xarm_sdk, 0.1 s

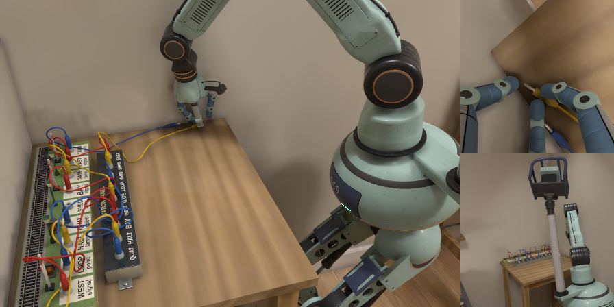R 334 -300 22, -22 -15 -97, 88 39 -26, 25, tips 0 -34 147, 12 7 147, -12 7 147. Base. Camera 557 744 612, -24 -80 -55, -96 29 0
arm.set_servo_cartesian([333.7, -299.6, 21.7, -165.1, 2.7, 114.4])
arm.set_gripper_position(147)
arm.move_thumb(0.0, -33.6, 146.9)
arm.move_index(11.9, 6.6, 146.7)
arm.move_middle(-11.9, 6.9, 146.8)
base.move(0.0, 0.0, 0.0)

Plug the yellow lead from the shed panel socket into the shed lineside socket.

arm.set_servo_cartesian([332.0, -297.5, 17.3, -165.1, 2.8, 114.4])
arm.set_gripper_position(150)
arm.move_thumb(0.0, -33.5, 146.8)
arm.move_index(11.9, 6.5, 146.7)
arm.move_middle(-11.8, 6.8, 146.8)
